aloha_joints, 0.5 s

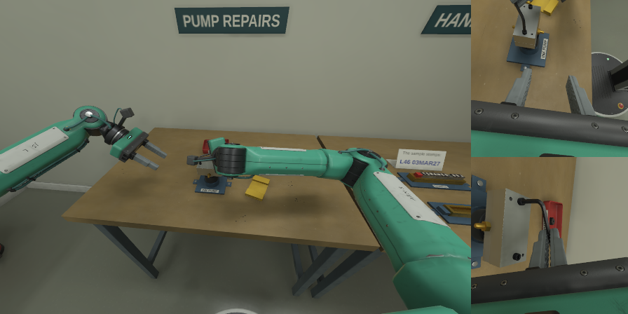R joints 80 24 -81 117 -154 79 -17, 622 35 965, 82 29 -49, 46 17 87, 4. L joints 80 57 -69 96 -51 78 -63, 575 213 983, -14 -75 -65, -98 19 -1, 50. Torso joints 519. Camera 142 -6 1322, 78 -8 -62, -9 -100 0
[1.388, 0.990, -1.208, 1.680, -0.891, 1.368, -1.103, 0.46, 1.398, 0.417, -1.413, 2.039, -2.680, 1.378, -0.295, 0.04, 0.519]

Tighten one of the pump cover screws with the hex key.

[1.393, 0.990, -1.206, 1.682, -0.889, 1.370, -1.098, 0.46, 1.484, 0.243, -1.501, 1.993, -2.683, 1.795, 0.036, 0.00, 0.516]
